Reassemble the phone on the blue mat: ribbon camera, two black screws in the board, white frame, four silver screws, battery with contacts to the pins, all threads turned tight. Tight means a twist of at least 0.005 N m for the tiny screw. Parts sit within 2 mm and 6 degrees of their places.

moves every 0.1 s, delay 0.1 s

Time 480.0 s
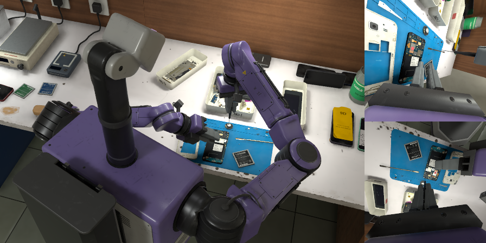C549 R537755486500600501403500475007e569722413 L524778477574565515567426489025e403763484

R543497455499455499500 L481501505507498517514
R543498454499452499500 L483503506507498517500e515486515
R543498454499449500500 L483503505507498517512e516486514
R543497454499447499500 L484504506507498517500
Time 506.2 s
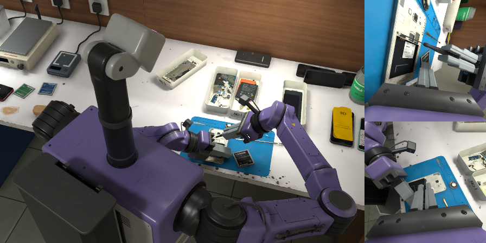C549 R532775478435571528539500592007e586730381 L536784466588547507547412495000e405773472

hold
hold
R499500500
hold
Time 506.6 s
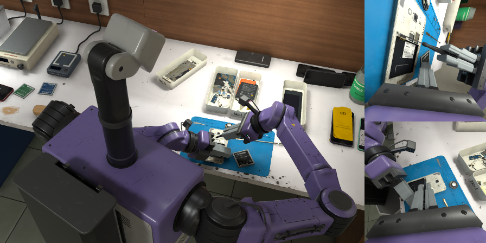C549 R532776478435571528539500592007e585730381 L536784466588547507547412495000e405773472

R499500500
hold
R499500500
R499501501
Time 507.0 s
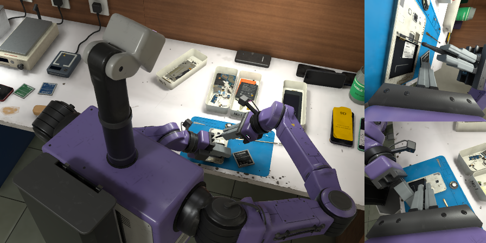C549 R532776478435571528539500592007e585730381 L536784466588547507547412495000e405773472

hold
hold
hold
R500499500
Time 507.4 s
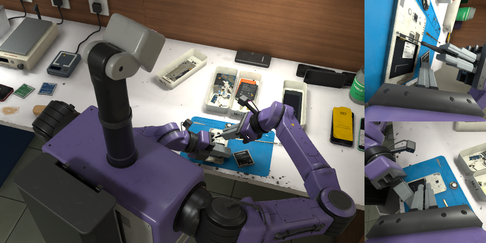C549 R532776479435571528539500592007e585730382 L536784466588547507547412495000e405773472

R500498499
R500497499
R501496499
R501496499
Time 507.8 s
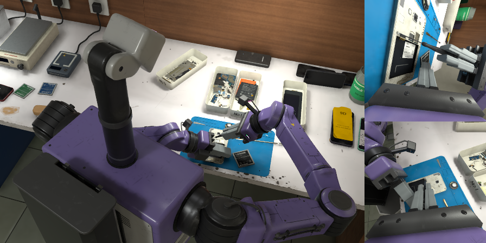C549 R532775478435571528539500592007e585730381 L536784466588547507547412495000e405773472

R502497499
hold
hold
hold
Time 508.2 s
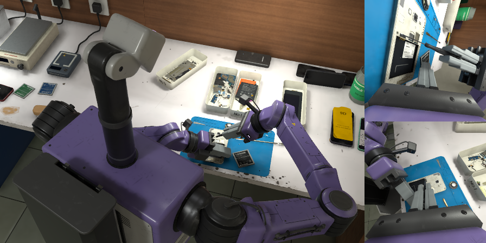C549 R532774478435571528539500592007e586730381 L536784466588547507547412495000e405773472

hold
hold
hold
R500501500
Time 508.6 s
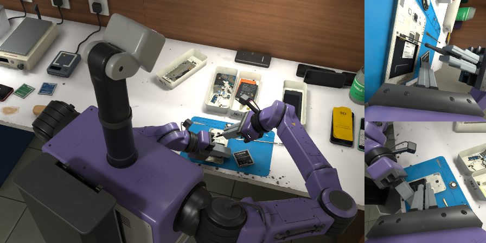C549 R532774478435571528539500592007e586730381 L536784466588547507547412495000e405773472

R500502501
R500503501
R500503501
hold
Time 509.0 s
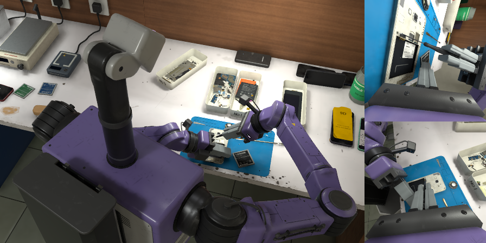C549 R532775478435571528539500592007e585730381 L536784466588547507547412495000e405773472

R499501500
hold
hold
hold
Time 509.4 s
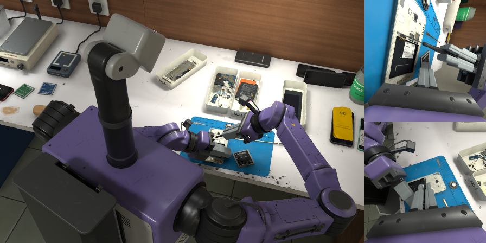C549 R532775478435571528539500592007e585730381 L536784466588547507547412495000e405773472

R499500500
hold
R499501500
R499501500
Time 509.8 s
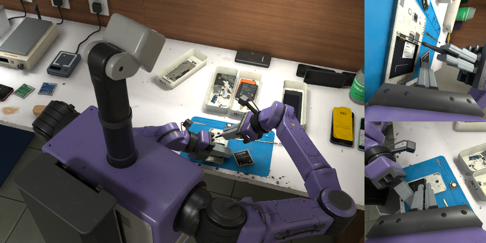C549 R532776478435571528539500592007e585730381 L536784466588547507547412495000e405773472

hold
hold
hold
R500499500
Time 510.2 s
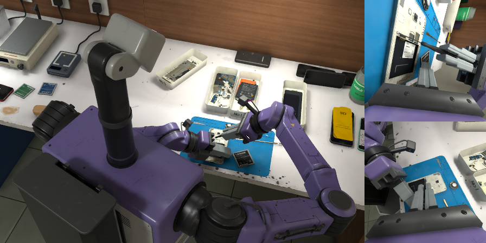C549 R532776478435571528539500592007e585730381 L536784466588547507547412495000e405773472

R500498500
R501497500
R501496500
R502496500
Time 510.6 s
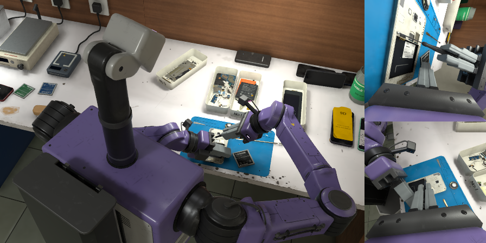C549 R532775478435571528539500592007e585730381 L536784466588547507547412495000e405773472

hold
R501498499
hold
hold
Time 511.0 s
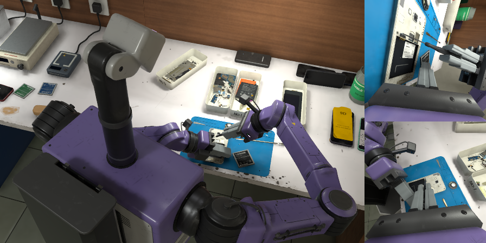C549 R532774478435571528539500592007e586730381 L536784466588547507547412495000e405773472

R500500500
hold
hold
hold
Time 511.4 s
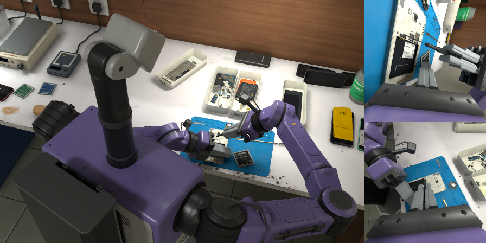C549 R532774478435571528539500592007e586730381 L536784466588547507547412495000e405773472

hold
R500501500
R500503499
R500504499
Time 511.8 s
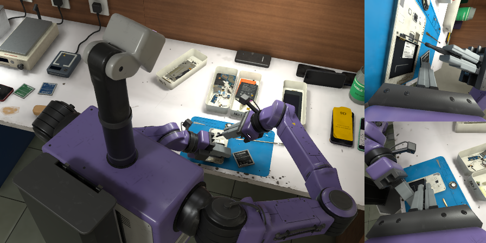C549 R532774478435571528539500592007e586730381 L536784466588547507547412495000e405773472

hold
R500502500
hold
R499501501
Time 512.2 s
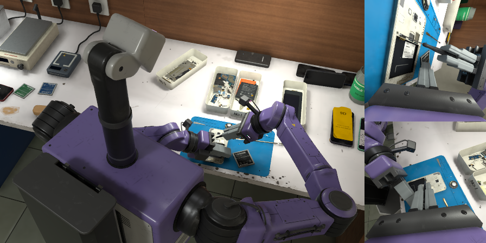C549 R532775478435571528539500592007e586730381 L536784466588547507547412495000e405773472

hold
hold
R499500500
hold
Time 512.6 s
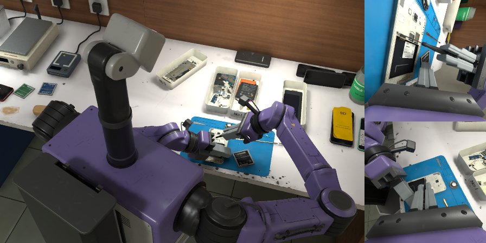C549 R532776478435571528539500592007e585730381 L536784466588547507547412495000e405773472

R499500500
hold
R499500500
hold
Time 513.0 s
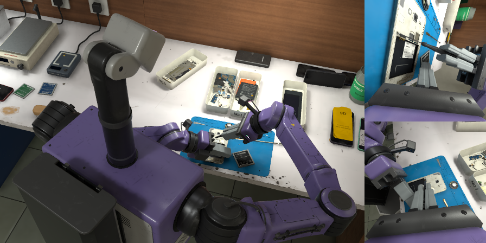C549 R532776478435571528539500592007e585730381 L536784466588547507547412495000e405773472

hold
R500499500
R500498500
R501497500
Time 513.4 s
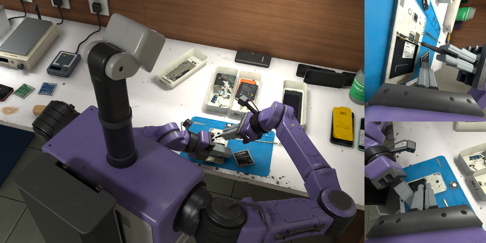C549 R532776478435571528539500592007e585730381 L536784466588547507547412495000e405773472

R501496500
R502497499
R501497499
hold
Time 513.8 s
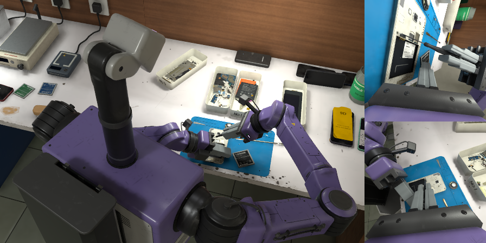C549 R532775478435571528539500592007e586730381 L536784466588547507547412495000e405773472

hold
hold
hold
hold
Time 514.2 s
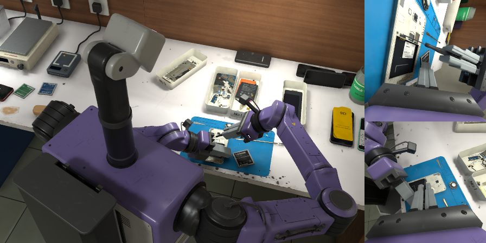C549 R532774478435571528539500592007e586730381 L536784466588547507547412495000e405773472

hold
R500501500
R499503500
R499504500
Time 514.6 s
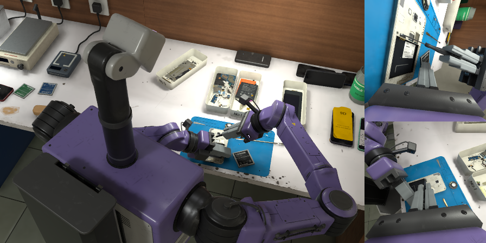C549 R532774478435571528539500592007e586730381 L536784466588547507547412495000e405773472

hold
R500502500
hold
R499501500
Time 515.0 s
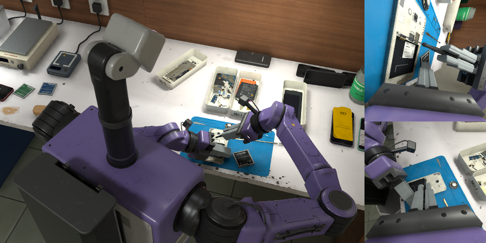C549 R532775478435571528539500592007e586730381 L536784466588547507547412495000e405773472

hold
hold
hold
R499500501
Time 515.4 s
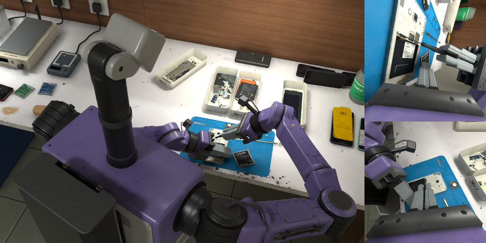C549 R532776478435571528539500592007e585730381 L536784466588547507547412495000e405773472

hold
hold
hold
R499500500
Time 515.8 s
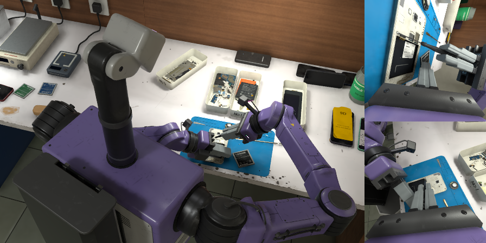C549 R532776478435571528539500592007e585730382 L536784466588547507547412495000e405773472

hold
R499499500
R500498500
R501497500
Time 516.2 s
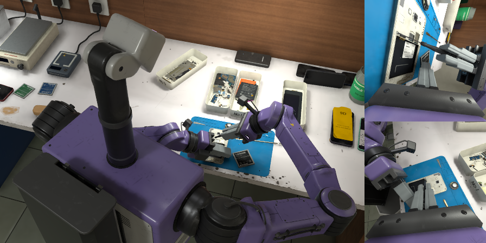C549 R531776478435571528539500592007e585730382 L536784466588547507547412495000e405773472

R502496499
hold
R501497499
hold
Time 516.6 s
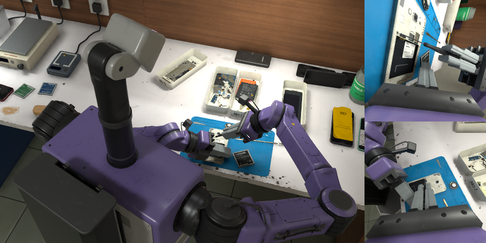C549 R532775478435571528539500592007e586730381 L536784466588547507547412495000e405773472

hold
hold
hold
hold
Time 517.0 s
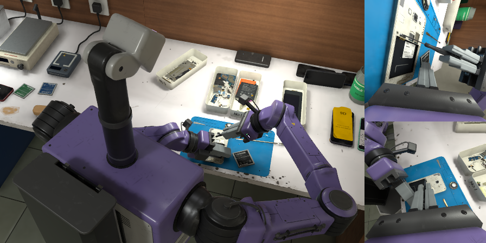C549 R532774478435571528539500592007e586730381 L536784466588547507547412495000e405773472

hold
R501501500
R501503500
R501504501
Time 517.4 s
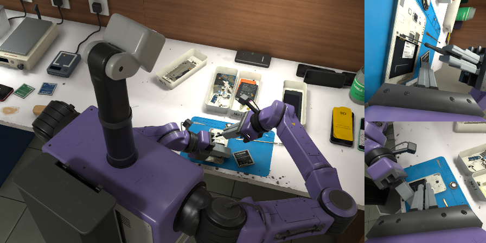C549 R532774478435571528539500592007e586730381 L536784466588547507547412495000e405773472

hold
R500502500
hold
R499501500
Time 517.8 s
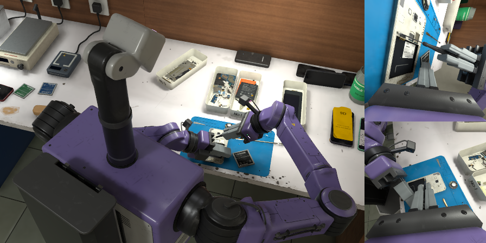C549 R532775478435571528539500592007e585730381 L536784466588547507547412495000e405773472

hold
hold
hold
R499500500
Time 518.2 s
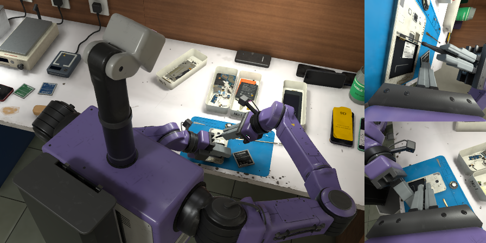C549 R532776479435571528539500592007e585730381 L536784466588547507547412495000e405773472

hold
hold
R499500500
hold
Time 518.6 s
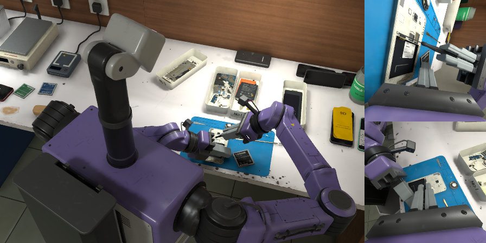C549 R532776479435571528539500592007e585730382 L536784466588547507547412495000e405773472

hold
R500499500
R500498500
R501497500
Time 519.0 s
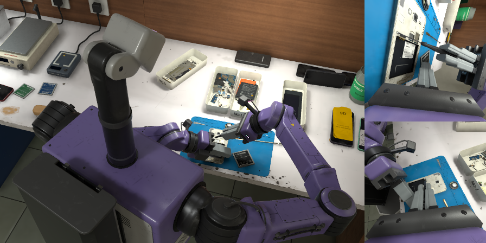C549 R532776479435571528539500592007e585730382 L536784466588547507547412495000e405773472

R501496500
R502497500
R502497499
hold
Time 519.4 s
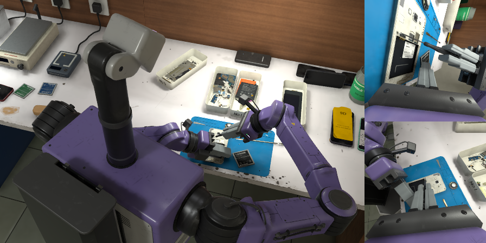C549 R532775479435571528539500592007e585730382 L536784466588547507547412495000e405773472

hold
hold
hold
hold
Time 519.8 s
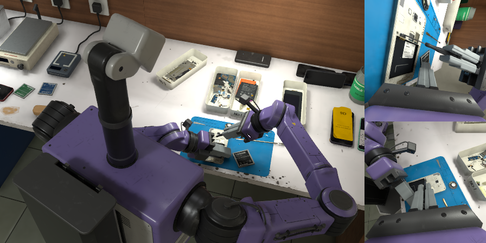C549 R532774478435571528539500592007e586729381 L536784466588547507547412495000e405773472

hold
hold
hold
hold
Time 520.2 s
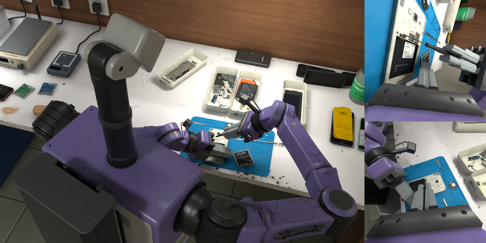C549 R532774478435571528539500592007e586729381 L536784466588547507547412495000e405773472

hold
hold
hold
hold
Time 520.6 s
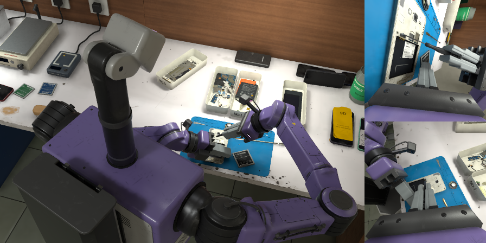C549 R532774478435571528539500592007e586729381 L536784466588547507547412495000e405773472

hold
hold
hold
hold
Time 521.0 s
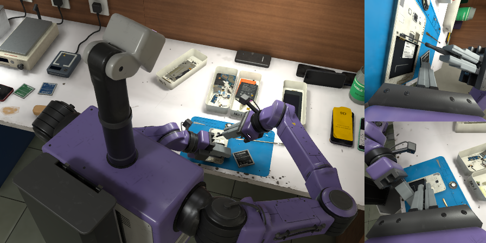C549 R532774478435571528539500592007e586729381 L536784466588547507547412495000e405773472

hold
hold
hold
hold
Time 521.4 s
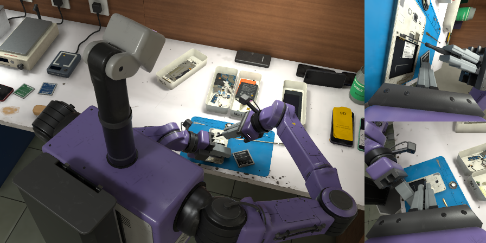C549 R532774478435571528539500592007e586729381 L536784466588547507547412495000e405773472

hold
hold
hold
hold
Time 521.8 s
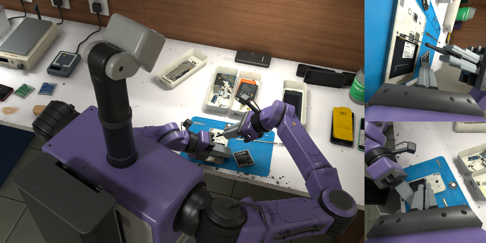C549 R532774478435571528539500592007e586729381 L536784466588547507547412495000e405773472

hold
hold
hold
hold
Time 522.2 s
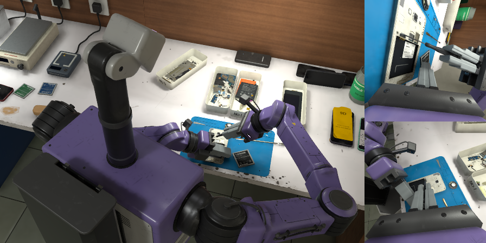C549 R532774478435571528539500592007e586729381 L536784466588547507547412495000e405773472

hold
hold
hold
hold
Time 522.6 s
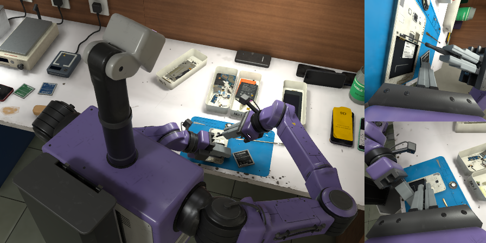C549 R532774478435571528539500592007e586729381 L536784466588547507547412495000e405773472

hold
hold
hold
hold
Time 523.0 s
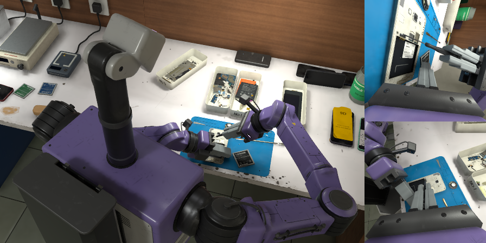C549 R532774478435571528539500592007e586729381 L536784466588547507547412495000e405773472

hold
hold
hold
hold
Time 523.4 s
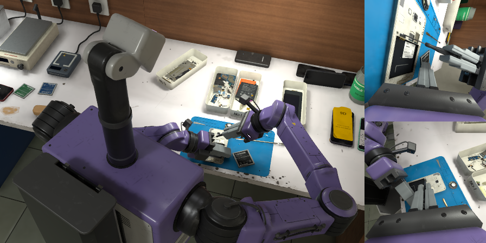C549 R532774478435571528539500592007e586729381 L536784466588547507547412495000e405773472

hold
R499501500
R499502500
R499503500
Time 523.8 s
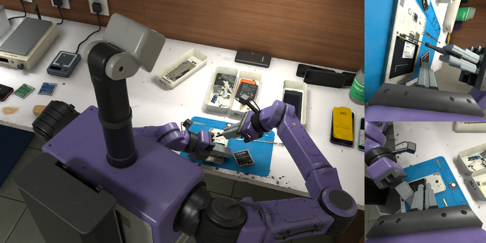C549 R532774478435571528539500592007e586729381 L536784466588547507547412495000e405773472

hold
R500502500
hold
hold
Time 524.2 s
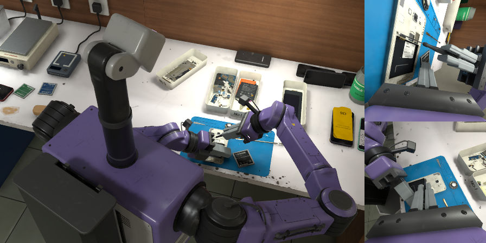C549 R532775478435571528539500592007e586730381 L536784466588547507547412495000e405773472

hold
R499500500
hold
hold
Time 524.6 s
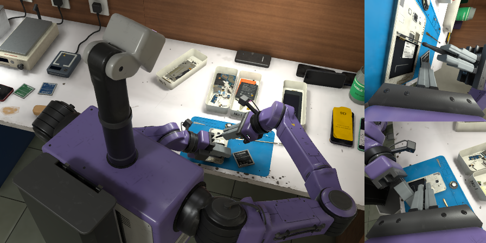C549 R532775478435571528539500592007e585730381 L536784466588547507547412495000e405773472

R499501500
hold
R499501501
hold
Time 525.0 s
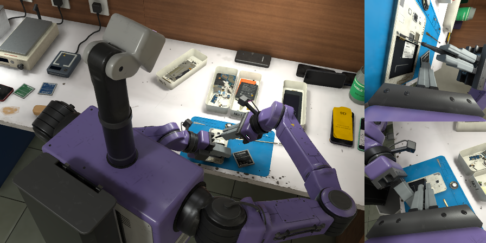C549 R532776478435571528539500592007e585730381 L536784466588547507547412495000e405773472

hold
hold
R500499500
R500498500
